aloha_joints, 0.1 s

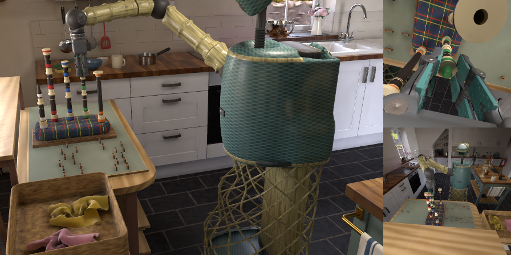R joints 135 41 52 91 122 87 31, 775 -278 296, -2 -2 -100, 11 -99 2, 25. Torso joints 587. Base. Camera 724 1599 741, -22 -91 -36, -97 23 1
[2.349, 0.712, 0.908, 1.582, 2.129, 1.518, 0.545, 0.22, 0.587, 0.000, 0.000, 0.000]

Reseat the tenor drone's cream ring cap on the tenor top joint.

[2.344, 0.720, 0.902, 1.602, 2.110, 1.488, 0.556, 0.00, 0.587, 0.000, 0.000, 0.001]
